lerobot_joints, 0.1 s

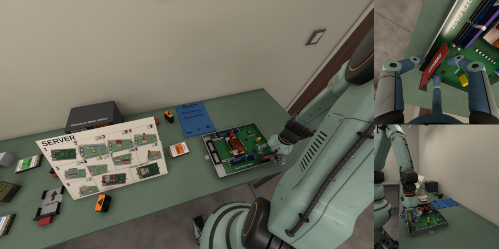R joints 49 22 132 13 20 -63, 226 -283 60, 3 -4 -100, 100 2 3, 48, tips 0 -35 146, 26 16 146, -26 16 146. Torso joints 300. Base. Camera 43 190 695, 59 -17 -79, -27 -96 0
{"j1.pos": 49.4, "j2.pos": 22.0, "j3.pos": 132.3, "j4.pos": 13.1, "j5.pos": 19.5, "j6.pos": -62.6, "grip.pos": 34, "thumb_x.pos": 0.0, "thumb_y.pos": -35.5, "thumb_z.pos": 145.9, "index_x.pos": 26.5, "index_y.pos": 16.2, "index_z.pos": 145.9, "middle_x.pos": -25.7, "middle_y.pos": 15.8, "middle_z.pos": 145.9, "t1.pos": 300.0, "forward.pos": 0.0, "left.pos": 0.0, "turn_left.pos": 0.0}

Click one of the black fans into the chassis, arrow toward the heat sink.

{"j1.pos": 49.4, "j2.pos": 22.0, "j3.pos": 132.3, "j4.pos": 13.1, "j5.pos": 19.5, "j6.pos": -62.6, "grip.pos": 36, "thumb_x.pos": 0.0, "thumb_y.pos": -33.9, "thumb_z.pos": 146.4, "index_x.pos": 28.6, "index_y.pos": 17.2, "index_z.pos": 145.7, "middle_x.pos": -29.0, "middle_y.pos": 16.8, "middle_z.pos": 146.3, "t1.pos": 300.0, "forward.pos": 0.0, "left.pos": 0.0, "turn_left.pos": 0.0}
